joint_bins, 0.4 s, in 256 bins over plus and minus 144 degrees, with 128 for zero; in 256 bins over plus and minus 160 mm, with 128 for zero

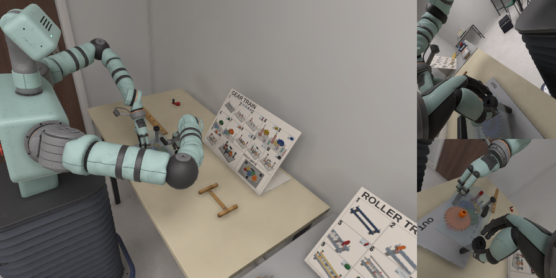R joints 75 61 -72 104 114 -55 -13, 481 -110 108, 0 -1 -100, 20 98 -1, 31, tips 12 17 104, 21 60 105, 6 62 105. L joints 98 51 -100 119 96 -32 4, 375 10 97, 1 1 -100, 1 100 1, 21, tips 12 -24 104, 20 -58 105, 5 -58 104. Torso joints 236. Base. Camera 47 -869 807, 50 64 -59, 82 -57 7

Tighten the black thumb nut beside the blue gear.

128 137 131 131 132 127 129 89 128 128 128 128 128 128 128 127 128 121 120 140 112 165 93 80 20 127 132 131 128 126 128 128 126 129 128 128 128 128
